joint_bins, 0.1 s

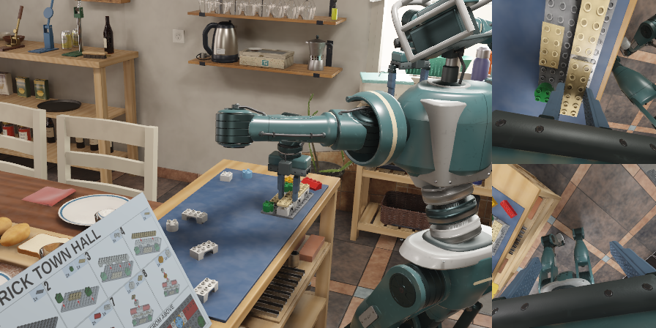R joints 131 43 -94 117 -52 97 -104, 323 -141 317, 0 0 -100, 0 -100 0, 110. L joints 104 75 -117 137 -97 78 10, 301 274 59, 0 -1 -100, -78 -62 1, 31. Torso joints 382. Base. Camera -1013 1104 722, 83 -44 -35, -46 -89 2

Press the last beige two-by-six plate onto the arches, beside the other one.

128 128 128 128 128 128 128 255 127 128 128 127 127 127 128 0 128 128 128 128
